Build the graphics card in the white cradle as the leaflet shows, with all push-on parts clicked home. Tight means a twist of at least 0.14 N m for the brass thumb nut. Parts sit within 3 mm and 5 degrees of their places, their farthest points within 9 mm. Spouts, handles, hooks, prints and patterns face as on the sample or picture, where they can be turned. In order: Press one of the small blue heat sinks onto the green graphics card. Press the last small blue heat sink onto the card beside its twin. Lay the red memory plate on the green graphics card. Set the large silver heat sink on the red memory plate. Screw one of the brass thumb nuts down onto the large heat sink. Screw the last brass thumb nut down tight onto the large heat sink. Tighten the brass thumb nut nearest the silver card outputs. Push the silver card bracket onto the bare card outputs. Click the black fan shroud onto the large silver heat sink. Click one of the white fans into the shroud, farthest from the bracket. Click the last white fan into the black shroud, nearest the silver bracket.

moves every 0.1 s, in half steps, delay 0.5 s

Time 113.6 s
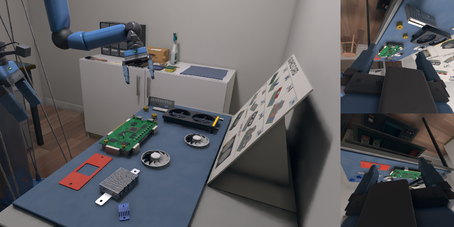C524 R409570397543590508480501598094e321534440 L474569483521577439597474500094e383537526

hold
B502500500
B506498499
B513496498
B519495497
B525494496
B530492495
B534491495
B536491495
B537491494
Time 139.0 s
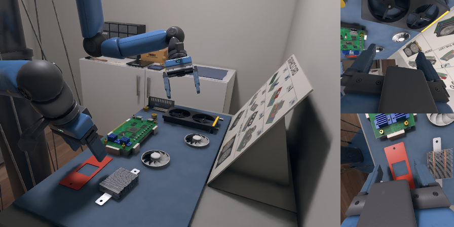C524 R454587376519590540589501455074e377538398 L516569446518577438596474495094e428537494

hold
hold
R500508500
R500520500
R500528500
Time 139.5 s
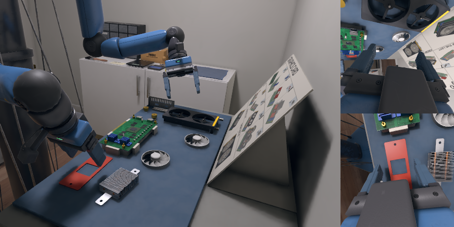C524 R453589375517589543593500463074e378538397 L516569446518577438596474495094e428537494

R500530500
R500524500
R500514500
hold
hold
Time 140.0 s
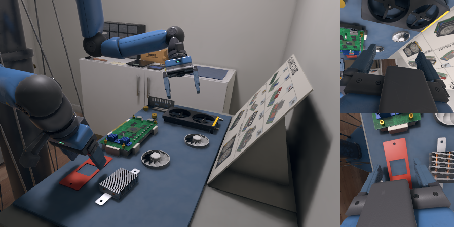C524 R453592375517589543593500463074e378538397 L516569446518577438596474495094e428537494

R498500501500500500460
R498500501500500500460
R498500501500500500460
R500500500500500500460
R500500500500500500490
R501500502500500500490
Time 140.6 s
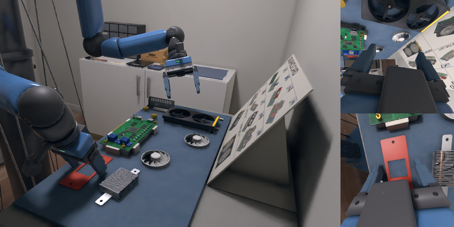C524 R453596375517589543593500463074e379538397 L516569447518577438596474495094e428537494

R500500500500500500490
hold
R500500500
hold
hold
hold
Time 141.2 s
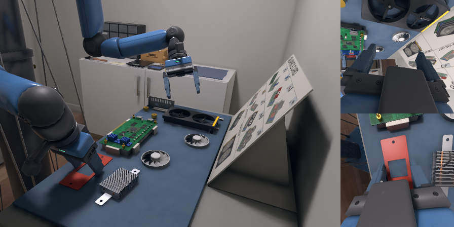C524 R453596375517589543593500463056e379538397 L516569446518577438596474495094e428537494

hold
R500490500
R500476500
R501458502
R505446509
R515446534
R529454559
R536470577
R540488586
R543496589
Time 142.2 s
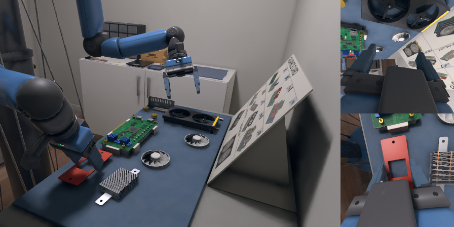C524 R453591375517589543593500463056e378538397 L516569446518577438596474495094e428537494

R544498591
R543498589
R542498585
R536500574502502499500
R530504561
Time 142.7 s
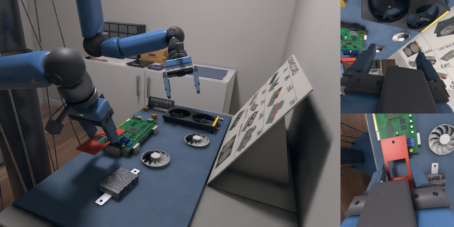C524 R461581391517589542593500463056e377538396 L516569446518577438596474495094e428537494

R523510543
R514514530
R506514513
R503510503
hold
